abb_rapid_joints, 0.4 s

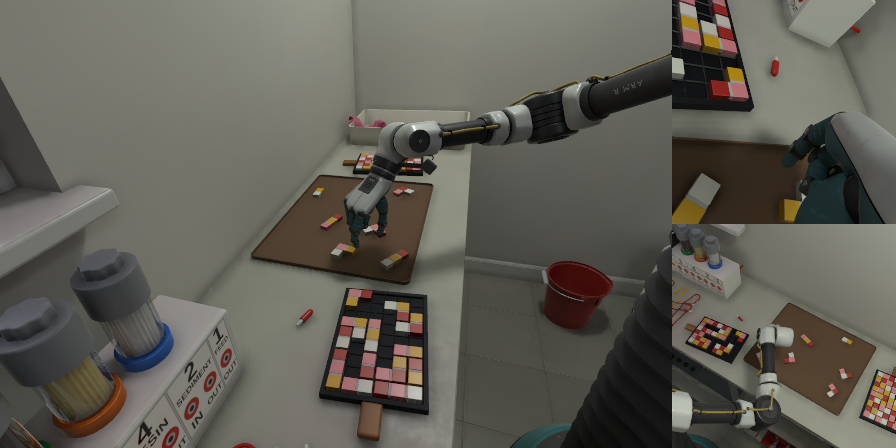R joints 3 59 90 75 -57 -27, 450 -499 66, 2 1 -100, 92 38 2, 39, tips 15 9 124, 15 84 125, 6 44 74, -10 40 66, -21 39 59. Torso joints 364. Base. Camera 678 130 526, -20 -82 -53, -96 28 -7
MoveAbsJ [2.9,59.2,90.1,75.3,-56.5,-27.0], vmax, fine, tool0;
g_MoveTo 39.3;
Set_thumb [14.7,9.4,124.1];
Set_index [15.3,83.5,125.2];
Set_middle [6.4,43.8,74.4];
Set_ring [-9.7,40.2,66.0];
Set_little [-21.3,39.0,59.3];
Set_torso [364.3];
Set_base [0.0,0.0,0.0];

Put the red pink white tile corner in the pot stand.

MoveAbsJ [-6.8,68.7,83.4,85.1,-44.1,-26.0], vmax, fine, tool0;
g_MoveTo 39.1;
Set_thumb [14.8,9.9,123.9];
Set_index [15.3,83.7,125.2];
Set_middle [6.4,43.0,73.7];
Set_ring [-9.8,40.3,65.5];
Set_little [-21.0,39.0,59.3];
